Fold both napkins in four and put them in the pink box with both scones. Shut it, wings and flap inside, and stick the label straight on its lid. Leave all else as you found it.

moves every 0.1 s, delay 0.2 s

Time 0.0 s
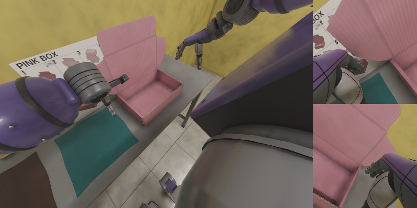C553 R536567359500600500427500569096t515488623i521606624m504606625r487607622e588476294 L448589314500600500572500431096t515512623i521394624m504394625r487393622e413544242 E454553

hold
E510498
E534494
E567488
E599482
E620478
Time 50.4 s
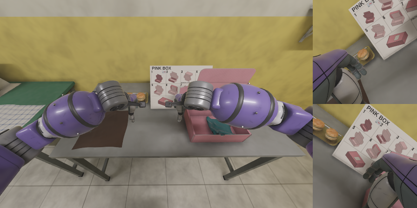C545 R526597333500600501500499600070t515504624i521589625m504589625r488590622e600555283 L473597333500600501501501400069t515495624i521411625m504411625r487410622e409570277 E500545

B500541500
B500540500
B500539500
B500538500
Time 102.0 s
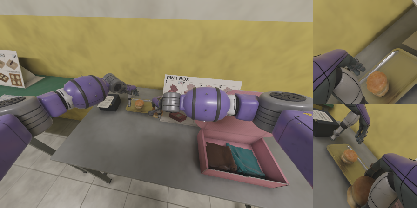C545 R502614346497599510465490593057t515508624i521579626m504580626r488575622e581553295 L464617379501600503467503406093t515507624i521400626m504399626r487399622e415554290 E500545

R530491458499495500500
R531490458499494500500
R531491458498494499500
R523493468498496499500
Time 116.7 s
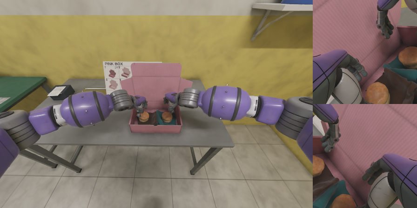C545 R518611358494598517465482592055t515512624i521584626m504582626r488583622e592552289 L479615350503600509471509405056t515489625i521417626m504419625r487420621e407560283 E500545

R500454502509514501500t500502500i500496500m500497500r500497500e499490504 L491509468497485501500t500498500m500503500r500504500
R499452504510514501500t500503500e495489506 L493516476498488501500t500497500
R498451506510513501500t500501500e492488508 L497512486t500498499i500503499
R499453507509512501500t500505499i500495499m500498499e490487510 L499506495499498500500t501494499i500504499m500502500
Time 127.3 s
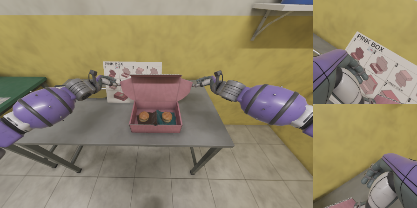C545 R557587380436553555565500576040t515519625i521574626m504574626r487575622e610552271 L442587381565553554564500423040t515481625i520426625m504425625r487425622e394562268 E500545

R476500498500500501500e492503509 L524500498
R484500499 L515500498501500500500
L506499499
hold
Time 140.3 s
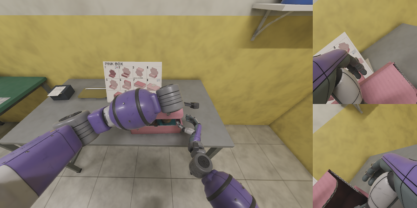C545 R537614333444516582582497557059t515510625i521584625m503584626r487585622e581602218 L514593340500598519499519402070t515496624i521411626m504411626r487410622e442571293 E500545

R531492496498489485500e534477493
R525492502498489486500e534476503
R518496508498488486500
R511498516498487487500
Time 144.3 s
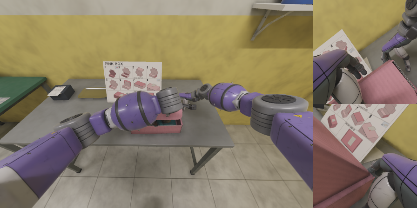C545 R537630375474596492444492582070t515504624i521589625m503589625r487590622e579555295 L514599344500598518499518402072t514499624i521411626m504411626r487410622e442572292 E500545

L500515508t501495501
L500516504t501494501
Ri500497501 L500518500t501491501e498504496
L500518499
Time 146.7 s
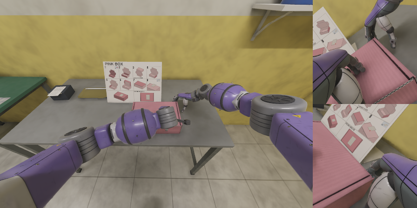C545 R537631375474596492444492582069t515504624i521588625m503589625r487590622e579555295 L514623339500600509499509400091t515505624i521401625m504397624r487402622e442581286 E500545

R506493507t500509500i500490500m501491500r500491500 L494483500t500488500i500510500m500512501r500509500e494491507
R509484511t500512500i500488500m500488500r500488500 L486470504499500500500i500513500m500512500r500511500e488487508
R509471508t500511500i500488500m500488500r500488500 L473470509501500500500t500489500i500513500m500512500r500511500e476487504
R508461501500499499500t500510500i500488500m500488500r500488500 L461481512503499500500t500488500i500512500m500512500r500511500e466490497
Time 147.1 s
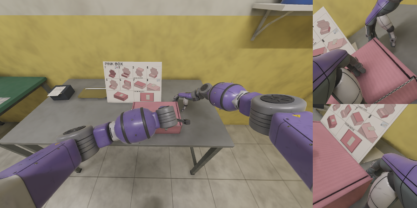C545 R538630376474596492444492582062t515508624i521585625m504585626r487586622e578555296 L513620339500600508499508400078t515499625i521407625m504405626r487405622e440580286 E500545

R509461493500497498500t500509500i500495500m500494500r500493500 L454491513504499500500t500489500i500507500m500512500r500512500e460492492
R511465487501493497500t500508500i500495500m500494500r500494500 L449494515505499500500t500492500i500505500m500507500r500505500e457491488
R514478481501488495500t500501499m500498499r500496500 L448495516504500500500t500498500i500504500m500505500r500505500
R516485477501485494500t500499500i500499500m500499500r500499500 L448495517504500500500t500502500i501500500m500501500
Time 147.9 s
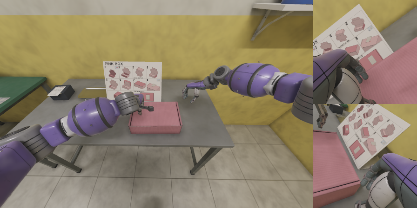C545 R549607367486599490426496567031t515523624i521569625m504569625r487569622e594538291 L476609351500598518500518402044t515483625i521424625m504424626r487425622e411571279 E500545

R516493473501482492500t500498501i500501501m500501501 L448500516504499500500i500499500e474488481
R514494476501484493500t500500501i500501500 L449501516504499500500t500501500i500499500e478489482
R509496486500491496500m499500500 L447503516504498500500e482490483
Rt500501500m500499500 L448504516504498500500e485490485
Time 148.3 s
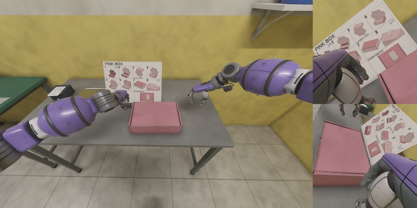C545 R556604356500600491412504547026t515526624i521567626m504567625r487568622e601533285 L454607358500597525501525403039t515480625i521426625m504426625r487425622e398565271 E500545

L448504517504498500500
L448504516504498500500
L449503516504498500500
Rm500501500 L448503516504498501500
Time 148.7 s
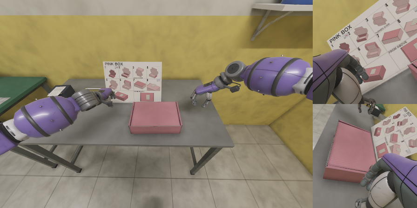C545 R559603352504600491408507540026t515526625i521568625m504567625r487568622e603532284 L432609365499595530504530405040t515481625i521425625m504426625r487425622e391561264 E500545

L448504516504498501500
L454503514504498500500
L474501508
hold
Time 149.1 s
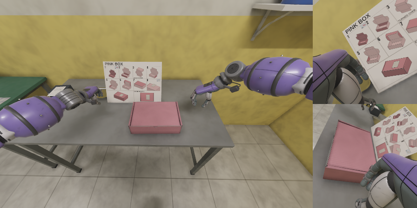C545 R559603353504600491409507540026t515527625i521568625m504567625r487568622e603532284 L409610372497593536506536407040t515481625i521425625m504426625r487425622e389559262 E500545

L501500500
hold
L500501500
hold
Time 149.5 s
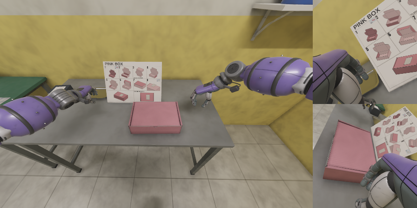C545 R559603353504600491409507540026t515527625i521568625m504568625r487568622e603532284 L403610374497593537507538408040t515481625i521425625m504426625r487425622e389558262 E500545

B500501500
B500504500
B501508500
B502512500
B502515500
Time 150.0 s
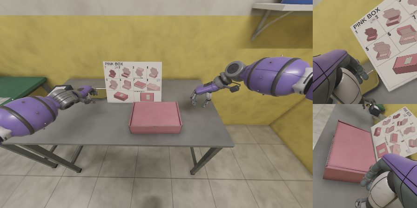C545 R559603353504600491409507540026t515527625i521568625m504568625r487568622e602532284 L402611374497593537507538408040t515481625i521425625m504426625r487425622e388558262 E500545

B502518500
B502521500
B502525500
B503528500
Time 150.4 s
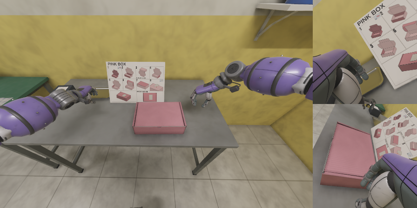C545 R559603353504600491409507540026t515527625i521568625m504568625r487568622e603532284 L403611374497593537507537408040t515481625i521425625m504426625r487425622e389558262 E500545

B503530500
B503533500
B504534500
B504536500
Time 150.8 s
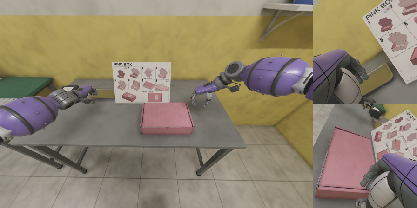C545 R559603353504600491409507540026t515527625i521568625m504568625r487568622e603532284 L403611374497593537507538408040t515481625i521425625m504426625r487425622e389558262 E500545

B504537500
B504539500
B504539500
B504540500
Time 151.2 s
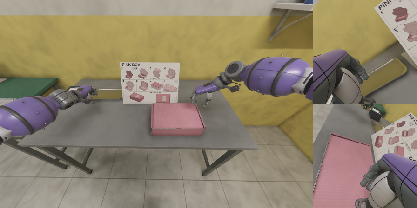C545 R559603353504600491409507540026t515527625i521568625m504568625r487568622e602532284 L403611374497593537507538408040t515481625i521425625m504426625r487425622e388558262 E500545

B504540500
B504539500
B504538500
B504538500
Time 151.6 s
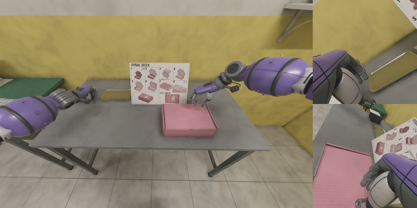C545 R559603353504600491409507540026t515527625i521568625m504568625r487568622e603532284 L403611374497593537507538408040t515481625i521425625m504426625r487425622e389558262 E500545

B504536500
B504535500
B503532500
B503530500
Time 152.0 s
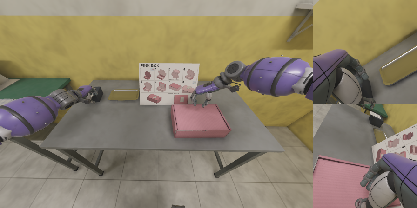C545 R559603353504600491409507540026t515527625i521568625m504568625r487568622e603532284 L403611374497593537507538408040t515481625i521425625m504426625r487425622e389558262 E500545

B503527500
B503525500
B502522500
B502519500
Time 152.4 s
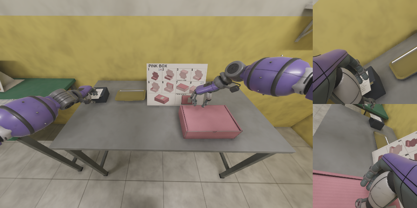C545 R559603353504600491409507540026t515527625i521568625m504568625r487568622e603532284 L403611374497593537507538408040t515481625i521425625m504426625r487425622e389558262 E500545

B502516500
B501512500
B501508500
B500504500
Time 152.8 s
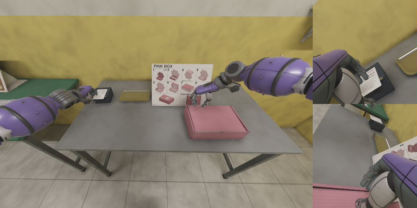C545 R559603353504599491409507540026t515527625i521568625m504568625r487568622e603532284 L403611374497593537507538408040t515481625i521425625m504426625r487425622e389558262 E500545

hold
hold
hold
hold
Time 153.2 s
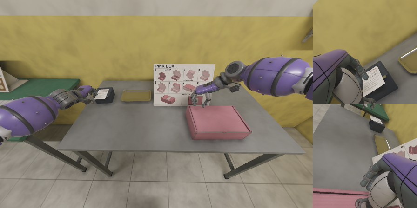C545 R559603353504599491409507540026t515527625i521568625m504568625r487568622e603532284 L403611374497593537507537408040t515481625i521425625m504426625r487425622e389558262 E500545

hold
L498507503507500501500
L497513506515500501500
L497518507518500501500
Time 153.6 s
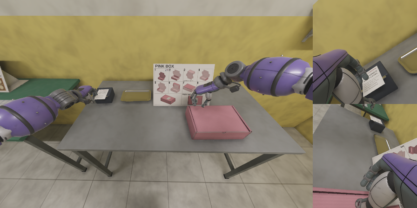C545 R559603353504600491409507540026t515527625i521568625m504568625r487568622e603532284 L403611374497593537507538408040t515481625i521425625m504426625r487425622e389558262 E500545

L497517507518500501500
L496518507518500501500
L494518506517500502500
L493519506515499502500
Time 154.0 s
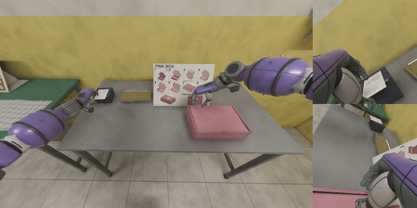C545 R559603353504600491409507540026t515527625i521568625m504568625r487568622e603532284 L402616378496581558506558419040t515481625i521425625m504426625r487425622e395574258 E500545

L494518509512499501500
L497514514508499501500
L499509519
L499505522502499500500
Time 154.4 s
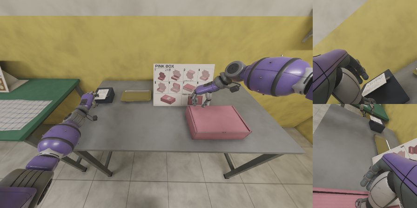C545 R559603353504600491409507540026t515527625i521568625m504568625r487568622e603532284 L399623381495567574505574433040t515481625i521425625m504426625r487425622e415591259 E500545

L498503521
L500502514500500500500
hold
L499500500
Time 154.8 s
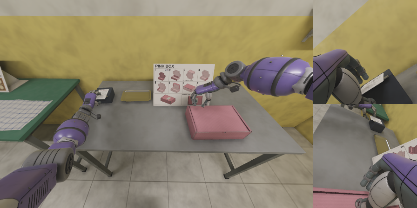C545 R559603353504600491409507540026t515527625i521568625m504568625r487568622e603532284 L398625390494564577505577436040t515481625i521425625m504426625r487425622e424586274 E500545

Lt500496500i500503500m500503500r500504500
Lt500494500i500505500m500505500r500506500
L500500500m500505500r500506500
Lt500495500i500505500m500506500r500506500
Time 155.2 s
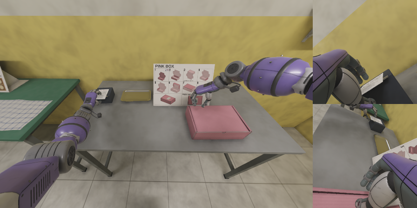C545 R559603353504600491409507540026t515527625i521568625m504568625r487568622e603532284 L398626391494564576505577436039t515480625i521426625m504426626r487426622e424584276 E500545

Lt500495500i500505500m500506500r500506500
Lt500495500i500505500m500506500r500506500
Lt500495500i500505500m500506500r500506500
Lt500495500i500505500m500506500r500506500
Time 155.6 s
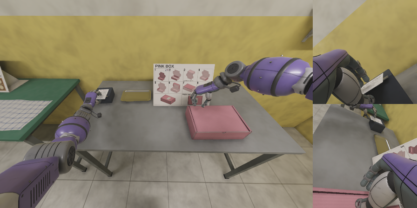C545 R559603353504600491409507540026t515527625i521568625m504568626r487568622e603532284 L398625391494564576505577436025t515474625i521432625m504434626r487434622e424584276 E500545

Lt500495500i500505500m500506500r500506500
Lt500495500i500505500m500506500r500506500
Lt500495500i500505500m500506500r500506499
Lt500494500i500505500m500506500r500506499
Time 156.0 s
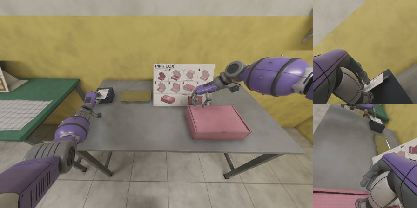C545 R559603353504600491409507540026t515527625i521568625m504568625r487568622e603532284 L398626391494564576505577436012t515468625i521439625m504441626r487441622e424584276 E500545

Lt500493499i500505500m500501499
Lt500499499i500506500
Lt500496499i500502500m500505498r501500500
Lt500491497i499503498m500506498r501501500
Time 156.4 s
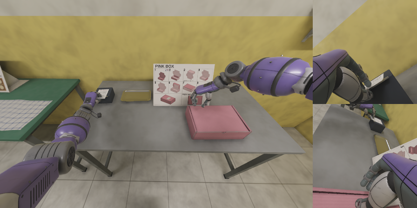C545 R559603353504600491409507540026t515527625i521568625m504568625r487568622e603532284 L398625391494564577505577436005t515464625i521444626m504444627r487448621e424585276 E500545

Lt501484495i499505497m501506498
Lt502483494i499507496m501507497r500502499
Lt502487496i500508497m501508497r500503498
Lt501489496r500504498
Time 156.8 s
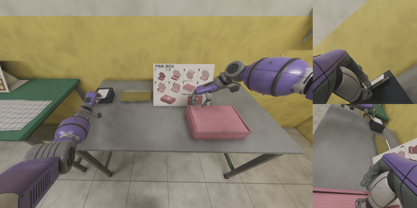C545 R559603353504600491409507540026t515527625i521568625m504568625r487568622e603532284 L398625391494564577504577436000t515460624i521445625m504445626r488448622e424584276 E500545

hold
Lm500508496r501503499
hold
L500503499
L499499497
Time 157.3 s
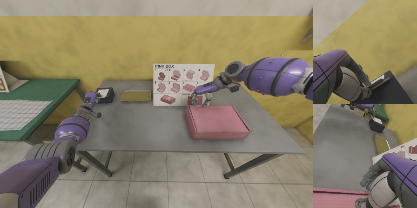C545 R559603353504600491409507540026t515527625i521568625m504568625r487568622e603532284 L398624391494563577504577437000t515459624i521446625m504446626r487448621e424584276 E500545

L500494493
L500489489
L501486486
L501482486t501490497m501504498
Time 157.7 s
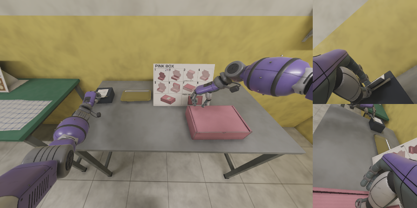C545 R559603352504599491409507540026t515527625i521568625m504568625r487568622e603532284 L398623390494564577504577436000t515459623i521446625m503448625r488449621e423587272 E500545

L501478487i499508497r499499500
L501472487
L502466488
L503459491
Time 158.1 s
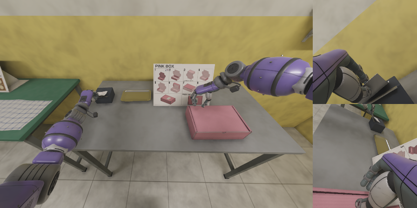C545 R559603353504600491409507540026t515527625i521568625m504568625r487568622e603532284 L399616384494564576505577436000t515458624i521447625m504449625r488450620e415590261 E500545

L506458496
L517465496e476479495
L529476494
L541487490500501500500
